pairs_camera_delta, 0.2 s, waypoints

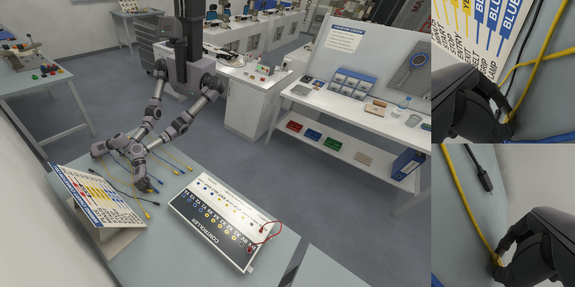R -740 71 1202, -62 25 75, -69 27 -67, 2, tips 13 35 124, 22 60 125, 5 44 71, -11 41 64, -27 38 57. L -364 250 1047, 56 78 29, 23 -48 84, 2, tips 13 -34 124, 21 -59 125, 5 -43 71, -11 -40 63, -27 -38 58. Base. Camera 936, 6 -73 -68

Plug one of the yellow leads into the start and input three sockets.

R: position x=+0 y=-6 z=-4 rotation rx=-0.8 ry=+0.8 rz=-0.9 grip=-2 thumb thumb_x=+3 thumb_y=+11 thumb_z=-3 index index_x=-1 index_y=-11 index_z=-3 middle middle_x=+0 middle_y=+0 middle_z=-3 ring ring_x=+0 ring_y=+0 ring_z=-3 little little_x=+0 little_y=+0 little_z=-2 | L: position x=+2 y=-6 z=-4 rotation rx=+0.4 ry=-0.7 rz=+1.5 grip=-2 thumb thumb_x=+3 thumb_y=-12 thumb_z=-3 index index_x=-1 index_y=+11 index_z=-4 middle middle_x=+0 middle_y=+0 middle_z=-3 ring ring_x=+0 ring_y=+0 ring_z=-3 little little_x=+0 little_y=+0 little_z=-2 | base forward=+0 left=+0 turn_left=+0.0
